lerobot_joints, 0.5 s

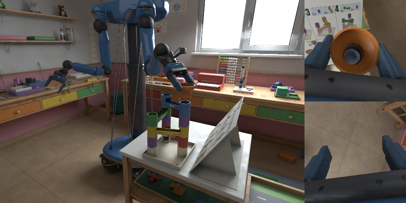R joints 30 -9 117 0 -71 115, 453 -430 204, 53 -31 -79, 42 -72 56, 94. L joints 37 30 89 -22 -75 -155, 561 673 361, 32 68 -65, 90 -43 0, 79. Torso joints 735. Base. Camera 1299 874 543, -85 -42 -32, -45 89 0
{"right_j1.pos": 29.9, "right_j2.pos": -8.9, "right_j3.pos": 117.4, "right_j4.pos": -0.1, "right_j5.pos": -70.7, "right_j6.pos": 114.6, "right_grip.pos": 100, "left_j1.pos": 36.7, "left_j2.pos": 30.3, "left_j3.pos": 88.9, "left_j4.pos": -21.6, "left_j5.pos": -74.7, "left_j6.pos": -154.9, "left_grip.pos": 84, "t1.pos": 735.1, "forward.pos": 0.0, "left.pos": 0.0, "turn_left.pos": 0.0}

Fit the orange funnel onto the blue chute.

{"right_j1.pos": 29.9, "right_j2.pos": -8.9, "right_j3.pos": 117.4, "right_j4.pos": -0.1, "right_j5.pos": -70.7, "right_j6.pos": 114.6, "right_grip.pos": 100, "left_j1.pos": 36.8, "left_j2.pos": 28.7, "left_j3.pos": 86.9, "left_j4.pos": -21.6, "left_j5.pos": -70.9, "left_j6.pos": -153.8, "left_grip.pos": 73, "t1.pos": 735.1, "forward.pos": 0.1, "left.pos": 0.0, "turn_left.pos": 0.0}
